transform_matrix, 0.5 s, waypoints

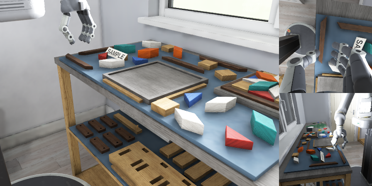R 380 190 120, 2 0 -100, 100 3 2, 36, tips 0 -31 176, 30 29 178, 0 29 178, -30 29 178. Base. Camera -117 -844 375, 57 71 -42, 78 -63 0
matrix: -0.033 0.999 0.017 0.380 0.999 0.033 -0.004 0.190 -0.005 0.016 -1.000 0.120; gripper: 0.036; thumb: 0.000 -0.031 0.176; index: 0.030 0.029 0.178; middle: 0.000 0.029 0.178; ring: -0.030 0.029 0.178
base: 0.000 0.000 0.000

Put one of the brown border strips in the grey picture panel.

matrix: 0.024 0.999 0.022 0.366 1.000 -0.024 0.004 0.243 0.004 0.022 -1.000 0.096; index: 0.030 0.028 0.178; middle: 0.000 0.028 0.178; ring: -0.030 0.028 0.178
